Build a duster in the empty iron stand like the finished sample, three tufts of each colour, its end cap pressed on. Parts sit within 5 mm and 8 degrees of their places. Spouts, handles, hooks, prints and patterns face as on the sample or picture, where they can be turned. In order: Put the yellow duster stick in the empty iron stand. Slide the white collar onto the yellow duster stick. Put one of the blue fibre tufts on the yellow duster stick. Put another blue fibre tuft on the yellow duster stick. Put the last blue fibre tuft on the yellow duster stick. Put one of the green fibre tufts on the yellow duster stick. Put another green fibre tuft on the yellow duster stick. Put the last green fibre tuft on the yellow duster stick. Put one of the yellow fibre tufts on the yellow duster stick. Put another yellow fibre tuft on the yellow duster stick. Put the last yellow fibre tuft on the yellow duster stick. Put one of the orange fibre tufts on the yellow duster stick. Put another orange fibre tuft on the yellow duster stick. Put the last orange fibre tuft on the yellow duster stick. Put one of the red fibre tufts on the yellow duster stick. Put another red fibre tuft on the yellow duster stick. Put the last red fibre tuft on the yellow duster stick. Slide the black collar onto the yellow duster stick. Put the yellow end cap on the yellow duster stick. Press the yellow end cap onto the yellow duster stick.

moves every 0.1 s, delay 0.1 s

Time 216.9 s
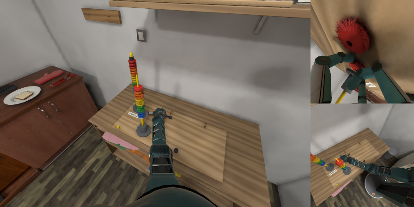C544 R501688408471578555433525430048t500469642i481489599m461522653e506626301 E523545

hold
Rm507496499
Rt500504498
Rt500503498
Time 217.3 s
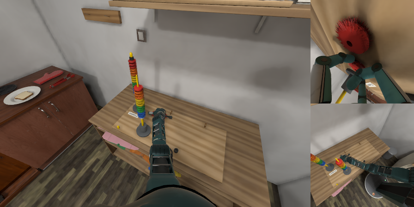C544 R501688408471578555433525430048t500470642i481489599m461523653e506627301 E523545

hold
R500499500
R501492501
R502482501500501499500
R502469501
R500459498499499499500
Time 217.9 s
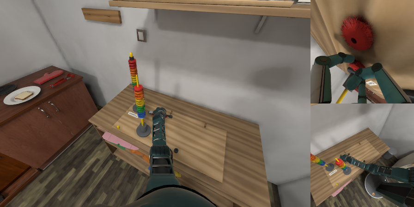C544 R502685408471578555433525430048t500470641i481489599m461522653e506628300 E523545

R497452496499496499500
R493449493498493499500
R490448491498491500500
R488447491498490500500
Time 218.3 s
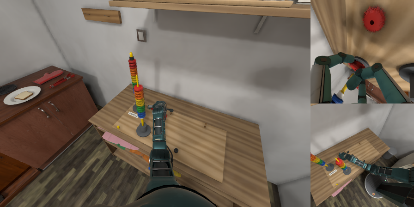C544 R500666406470579553436525427048t500470641i481489599m461522653e506630297 E523545

R487448492499489500500
R486448492499488501500
R487448492499489502500
R488448493499489502500
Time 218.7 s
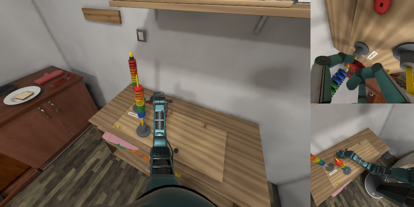C544 R494644402462580546448523418048t500470641i481489599m461522653e506627300 E523545

R490448494500489502500
R491447495500489501500
R492447494500490501500
R492447493500491502500
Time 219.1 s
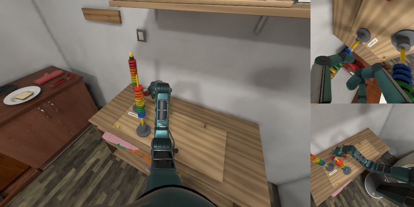C544 R490622399454579540462522410048t500470641i481489599m461522653e507619308 E523545

R493447491499491502500
R495447490499491502500
R496447488500491501500
R497448486500492501500
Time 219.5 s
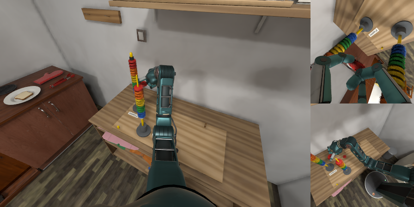C544 R486600396447579533473521406048t500470641i481489599m461522653e509607316 E523545

R497449483500492501500
R498450480499492501500
R498452475500491500500
R498456471501491500500
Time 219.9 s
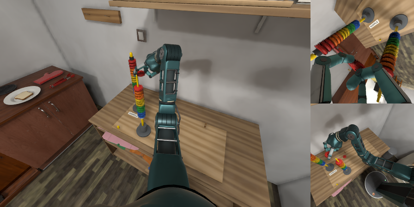C544 R485578388443578526484521404048t500470641i481489599m461522653e512594322 E523545

R498467467502491500500
R499479465502491499500
R499494472501493499500
R499504483501495500500
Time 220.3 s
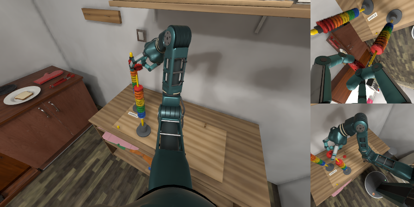C544 R484564375441578521497524403048t500470641i481489599m461522653e515586325 E523545

R499506492
R499503498
hold
hold
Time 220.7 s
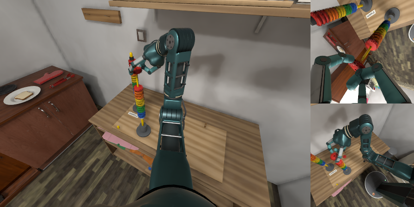C544 R484565370440578519501525403048t500470641i481489599m461522653e516588324 E523545

R499504500
R498508500
R498510500
R499510500
